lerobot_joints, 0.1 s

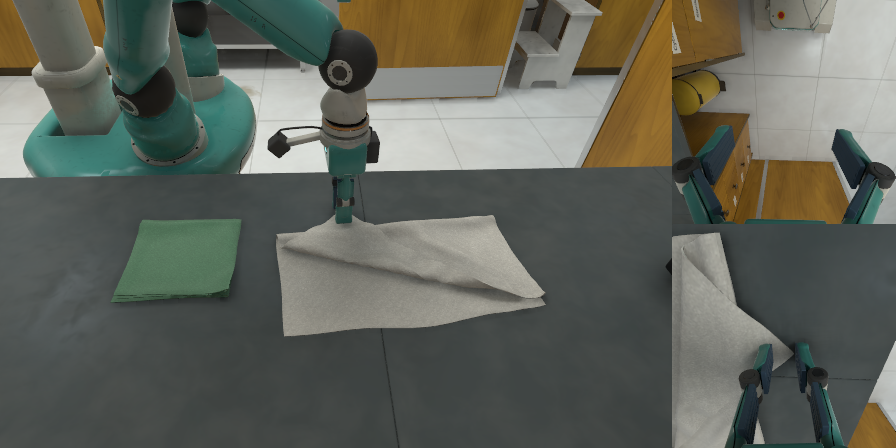R joints 29 16 95 -20 61 -25, 414 -466 896, 0 -1 -100, -8 100 -1, 24. L joints -44 37 60 -14 97 43, 435 -53 1090, 0 0 -100, 0 100 0, 96. Torso joints 450. Camera 369 -983 1350, 5 73 -69, 100 -5 2
{"right_j1.pos": 29.0, "right_j2.pos": 16.0, "right_j3.pos": 95.0, "right_j4.pos": -20.5, "right_j5.pos": 60.5, "right_j6.pos": -24.7, "right_grip.pos": 25, "left_j1.pos": -43.6, "left_j2.pos": 37.1, "left_j3.pos": 59.7, "left_j4.pos": -14.4, "left_j5.pos": 97.1, "left_j6.pos": 43.5, "left_grip.pos": 100, "t1.pos": 449.5}

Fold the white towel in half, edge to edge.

{"right_j1.pos": 29.5, "right_j2.pos": 16.4, "right_j3.pos": 94.7, "right_j4.pos": -19.8, "right_j5.pos": 60.4, "right_j6.pos": -25.6, "right_grip.pos": 10, "left_j1.pos": -43.6, "left_j2.pos": 37.2, "left_j3.pos": 59.4, "left_j4.pos": -14.4, "left_j5.pos": 97.2, "left_j6.pos": 43.5, "left_grip.pos": 100, "t1.pos": 449.1}
